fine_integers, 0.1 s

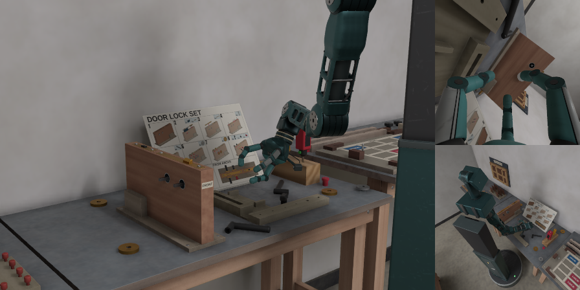R 376 -119 131, 38 84 -39, 8 39 92, 54, tips 0 -35 152, 30 18 152, -31 18 152. Base. Camera -189 1386 592, 40 -89 -23, -91 -41 0
37571,-11901,13114,4020,23807,15425,5381,0,-3509,15243,3040,1755,15249,-3067,1770,15218,0,0,0

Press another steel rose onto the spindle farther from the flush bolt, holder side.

34075,-16489,12498,3948,25064,13974,5401,0,-3439,15230,3117,1809,15271,-3092,1812,15245,3,0,4
